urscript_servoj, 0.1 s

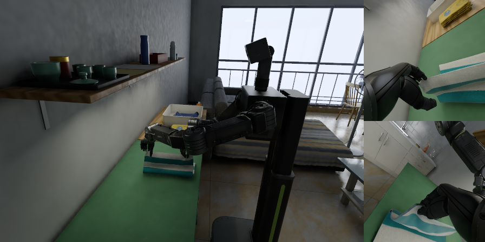R joints 30 26 -52 114 -126 59 164, 409 50 909, 7 23 -97, 25 94 25, 0, tips 13 34 105, 19 44 106, 3 44 107, -11 39 103, -23 40 92. L joints 75 31 -89 74 87 -42 -18, 625 80 925, 7 1 -100, -55 84 -3, 48, tips 13 -8 105, 18 -69 105, 3 -69 105, -11 -70 102, -23 -72 92. Torso joints 764. Base. Camera 288 1062 1500, 14 -93 -35, -99 -16 2
servoj([0.5201, 0.4538, -0.9143, 1.9898, -2.2047, 1.0251, 2.8632]) # right
rq_move(255) # right
set_thumb([0.013, 0.034, 0.105]) # right
set_index([0.019, 0.044, 0.106]) # right
set_middle([0.003, 0.044, 0.107]) # right
set_ring([-0.011, 0.039, 0.103]) # right
set_little([-0.023, 0.040, 0.092]) # right
servoj([1.3145, 0.5386, -1.5487, 1.2908, 1.5157, -0.7342, -0.3164]) # left
rq_move(103) # left
set_thumb([0.013, -0.008, 0.105]) # left
set_index([0.018, -0.069, 0.105]) # left
set_middle([0.003, -0.069, 0.105]) # left
set_ring([-0.011, -0.070, 0.102]) # left
set_little([-0.023, -0.072, 0.092]) # left
set_torso([0.764])
set_base([0.000, 0.000, 0.0000])

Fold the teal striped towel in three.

servoj([0.5396, 0.3230, -0.9320, 1.9432, -2.3007, 1.1234, 2.9196]) # right
rq_move(254) # right
set_thumb([0.021, 0.078, 0.073]) # right
set_index([0.014, 0.016, 0.090]) # right
set_middle([0.005, 0.028, 0.097]) # right
set_ring([-0.011, 0.038, 0.103]) # right
servoj([1.2961, 0.6076, -1.5187, 1.2962, 1.5725, -0.7290, -0.4068]) # left
rq_move(101) # left
set_thumb([0.013, -0.009, 0.105]) # left
set_index([0.017, -0.071, 0.105]) # left
set_middle([0.004, -0.069, 0.105]) # left
